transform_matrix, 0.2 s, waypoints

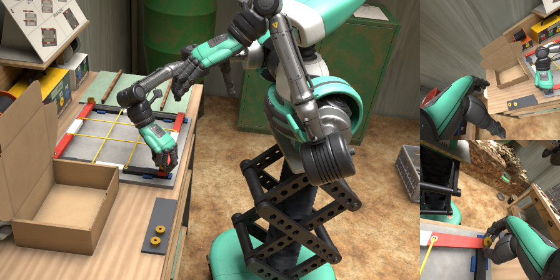R 472 119 920, 1 -1 -100, -77 64 -2, 17, tips 14 31 124, 24 64 126, 6 62 124, -10 41 65, -21 39 59. L 413 324 1267, 0 0 -100, -100 0 0, 96, tips 15 12 123, 21 -106 124, 4 -106 125, -13 -107 122, -28 -104 102. Base. Camera 589 1151 1701, -20 -81 -55, -98 18 9
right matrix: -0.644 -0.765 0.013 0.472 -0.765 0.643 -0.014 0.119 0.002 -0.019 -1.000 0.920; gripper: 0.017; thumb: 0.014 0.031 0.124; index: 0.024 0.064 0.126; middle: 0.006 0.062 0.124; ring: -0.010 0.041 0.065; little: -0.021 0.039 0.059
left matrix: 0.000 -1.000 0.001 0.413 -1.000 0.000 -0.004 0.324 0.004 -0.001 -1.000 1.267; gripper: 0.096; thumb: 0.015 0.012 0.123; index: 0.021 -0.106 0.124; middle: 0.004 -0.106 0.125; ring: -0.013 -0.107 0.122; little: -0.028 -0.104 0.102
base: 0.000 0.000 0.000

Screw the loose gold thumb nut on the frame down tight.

right matrix: -0.915 -0.403 0.012 0.472 -0.403 0.915 -0.006 0.118 -0.008 -0.010 -1.000 0.920; gripper: 0.001; thumb: 0.017 0.048 0.118; index: 0.022 0.052 0.122; middle: 0.006 0.057 0.122; ring: -0.010 0.041 0.063; little: -0.020 0.039 0.056
left matrix: 0.000 -1.000 0.001 0.413 -1.000 0.000 -0.003 0.323 0.003 -0.001 -1.000 1.268
